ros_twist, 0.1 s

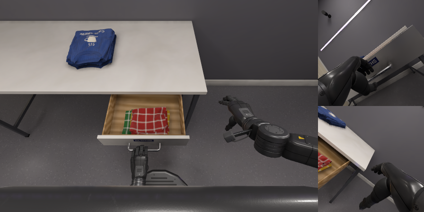R 361 -277 934, 34 4 -94, 93 9 35, 96, tips 14 -13 123, 21 105 124, 4 106 126, -12 107 122, -27 103 103. L 256 69 730, 71 0 -70, -70 0 -71, 33, tips 15 -23 124, 21 -71 125, 4 -71 125, -12 -71 122, -28 -73 109. Base. Head 0 57. Camera 58 -2 1470, 54 0 -84, 0 -100 0

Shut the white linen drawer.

right_twist: {linear: {x: 0.019, y: 0.000, z: -0.005}, angular: {x: 0.00, y: 0.00, z: 0.00}}
right_gripper: {position: 0.096}
right_thumb: {thumb_x: 0.000, thumb_y: 0.000, thumb_z: 0.000}
right_index: {index_x: 0.000, index_y: 0.000, index_z: 0.000}
right_middle: {middle_x: 0.000, middle_y: 0.000, middle_z: 0.000}
right_ring: {ring_x: 0.000, ring_y: 0.000, ring_z: 0.000}
right_little: {little_x: 0.000, little_y: 0.000, little_z: 0.000}
left_twist: {linear: {x: 0.012, y: 0.002, z: -0.013}, angular: {x: 0.00, y: 0.00, z: 0.00}}
left_gripper: {position: 0.033}
left_thumb: {thumb_x: 0.000, thumb_y: 0.000, thumb_z: 0.000}
left_index: {index_x: 0.000, index_y: 0.000, index_z: 0.000}
left_middle: {middle_x: 0.000, middle_y: 0.000, middle_z: 0.000}
left_ring: {ring_x: 0.000, ring_y: 0.000, ring_z: 0.000}
left_little: {little_x: 0.000, little_y: 0.000, little_z: 0.000}
cmd_vel: {linear: {x: 0.000, y: 0.000}, angular: {z: 0.00}}
head: {pan: 0.00, tilt: 0.00}
